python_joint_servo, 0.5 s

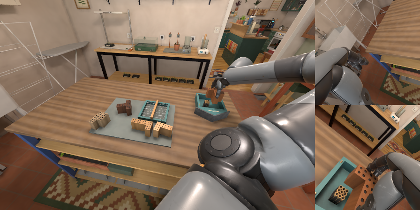R joints 53 140 -91 111 86 -29 52, 304 -708 158, 1 0 -100, 60 -80 0, 83, tips 16 -2 124, 28 97 125, 6 97 125, -14 43 56. L joints 44 70 -9 125 68 -101 47, 535 284 307, 0 0 -100, -100 0 0, 96, tips 17 13 122, 29 -106 123, 6 -107 125, -18 -107 121. Torso joints 633. Base. Head -42 40. Camera 112 -36 540, 56 -52 -64, -67 -74 1
right.servo_j([0.927, 2.452, -1.596, 1.942, 1.498, -0.511, 0.900])
right.gripper.move(0.083)
right.move_thumb(0.016, -0.002, 0.124)
right.move_index(0.028, 0.097, 0.125)
right.move_middle(0.006, 0.097, 0.125)
right.move_ring(-0.014, 0.043, 0.056)
left.servo_j([0.769, 1.219, -0.164, 2.185, 1.185, -1.769, 0.829])
left.gripper.move(0.096)
left.move_thumb(0.017, 0.013, 0.122)
left.move_index(0.029, -0.106, 0.123)
left.move_middle(0.006, -0.107, 0.125)
left.move_ring(-0.018, -0.107, 0.121)
torso.move(0.633)
base.move(0.000, 0.000, 0.000)
head.move(-0.736, 0.706)

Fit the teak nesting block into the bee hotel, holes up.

right.servo_j([0.908, 2.410, -1.625, 1.923, 1.454, -0.466, 0.940])
right.gripper.move(0.068)
right.move_thumb(0.019, 0.035, 0.123)
right.move_index(0.027, 0.079, 0.127)
right.move_middle(0.006, 0.078, 0.123)
right.move_ring(-0.013, 0.043, 0.056)
left.servo_j([0.770, 1.218, -0.166, 2.184, 1.185, -1.769, 0.829])
head.move(-0.735, 0.706)
